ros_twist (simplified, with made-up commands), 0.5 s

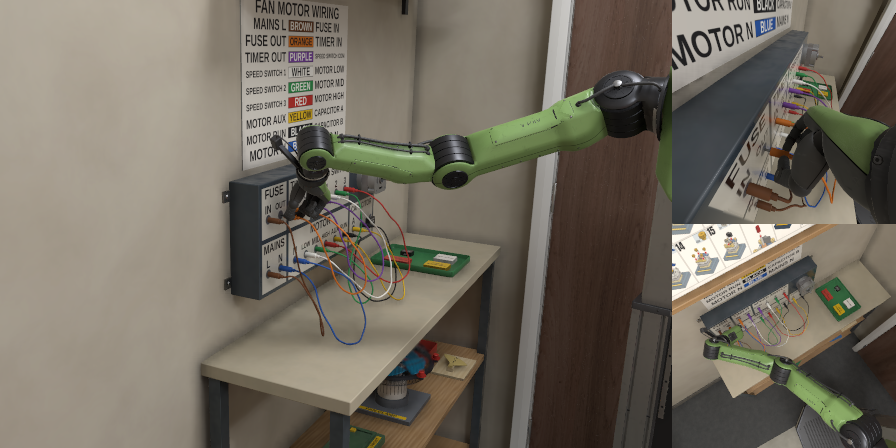R 361 -738 270, 16 -43 -89, -98 -16 -10, 1, tips 17 35 107, 19 57 107, 6 44 64, -11 43 57. Base. Camera 1461 206 647, -77 -58 -25, -61 80 2

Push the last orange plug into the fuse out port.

twist: {linear: {x: 0.000, y: -0.004, z: -0.002}, angular: {x: 0.00, y: -0.01, z: 0.00}}
gripper: {position: 0.000}
thumb: {thumb_x: -0.001, thumb_y: 0.006, thumb_z: -0.002}
index: {index_x: 0.001, index_y: -0.007, index_z: -0.006}
middle: {middle_x: 0.000, middle_y: 0.002, middle_z: -0.002}
ring: {ring_x: 0.000, ring_y: 0.000, ring_z: -0.002}
cmd_vel: {linear: {x: 0.000, y: 0.000}, angular: {z: 0.000}}
